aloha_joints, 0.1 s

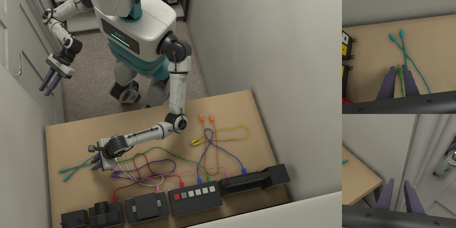R joints 29 44 -49 141 -1 -93 64, 488 -202 949, 86 -7 -50, -8 -100 0, 28. L joints 45 30 -28 89 52 -86 -11, 610 197 884, 40 -32 -86, -63 -78 0, 19. Torso joints 344. Base. Camera 688 590 2255, -33 -18 -93, -59 81 5
[0.779, 0.526, -0.489, 1.554, 0.912, -1.502, -0.195, 0.15, 0.498, 0.776, -0.849, 2.464, -0.026, -1.616, 1.121, 0.22, 0.344, 0.000, 0.000, 0.000]

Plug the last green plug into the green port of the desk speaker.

[0.725, 0.522, -0.499, 1.528, 0.890, -1.431, -0.222, 0.15, 0.498, 0.776, -0.850, 2.464, -0.026, -1.616, 1.121, 0.22, 0.344, 0.000, 0.000, 0.000]
